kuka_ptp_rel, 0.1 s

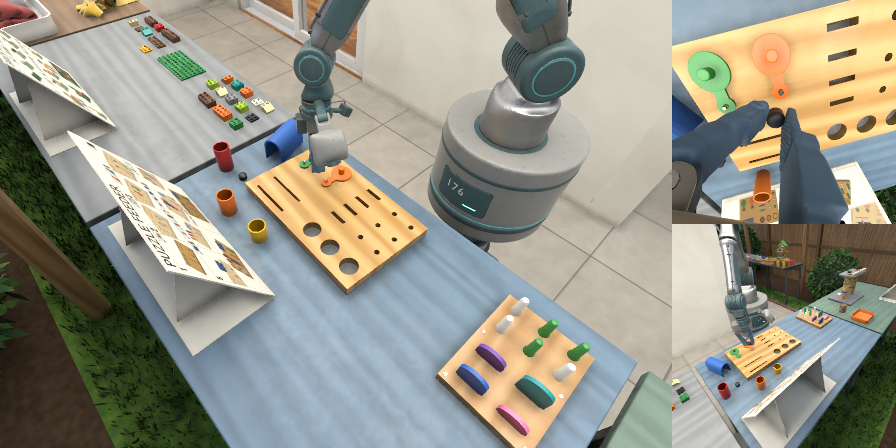R joints 36 32 118 16 30 -19, 433 -251 99, 9 10 -99, 51 85 13, 21. Torso joints 162. Base. Camera 853 294 729, -41 -47 -78, -76 65 1

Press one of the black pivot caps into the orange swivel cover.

PTP_REL {A1 -0.11, A2 0.49, A3 0.94, A4 0.79, A5 -1.37, A6 -0.78}
GRIP(12.2)
